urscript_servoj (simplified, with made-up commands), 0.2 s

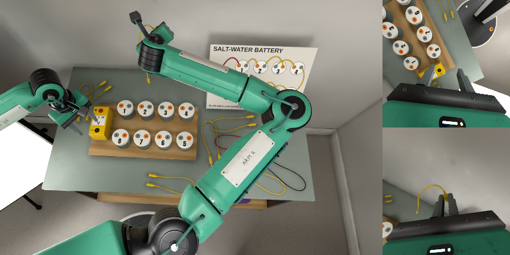R joints 110 71 -101 115 -136 70 36, 662 -442 409, 80 -29 -52, 1 -86 51, 11. L joints 89 5 -82 87 -81 94 -72, 509 -114 275, -18 -8 -98, -43 90 0, 55. Torso joints 640. Base. Camera 66 -291 1062, 34 -16 -93, -42 -91 1
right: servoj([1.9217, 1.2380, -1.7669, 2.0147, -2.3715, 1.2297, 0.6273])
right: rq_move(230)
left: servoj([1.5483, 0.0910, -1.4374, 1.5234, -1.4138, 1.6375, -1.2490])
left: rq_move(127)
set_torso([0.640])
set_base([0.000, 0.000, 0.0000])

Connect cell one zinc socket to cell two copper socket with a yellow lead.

right: servoj([1.9375, 1.2026, -1.7455, 2.0240, -2.3473, 1.2814, 0.6377])
right: rq_move(255)
left: servoj([1.4891, 0.0519, -1.4409, 1.4441, -1.4214, 1.5547, -1.1024])
set_base([0.000, 0.000, -0.0002])
